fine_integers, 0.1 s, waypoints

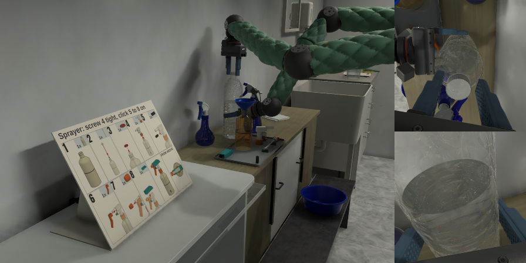R 980 59 113, 95 -12 -29, -13 -99 0, 84. L 978 63 306, 0 1 -100, 96 -29 0, 43. Base. Camera 278 1685 535, 46 -84 -28, -88 -48 0
97981,5913,11323,24581,-1610,18251,8442,97752,6256,30593,-25198,-18617,-105,4255,0,0,0

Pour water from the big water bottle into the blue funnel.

98019,5859,11324,24523,-1765,18182,7505,97735,6123,30578,-27628,-14974,-88,4255,9,10,14
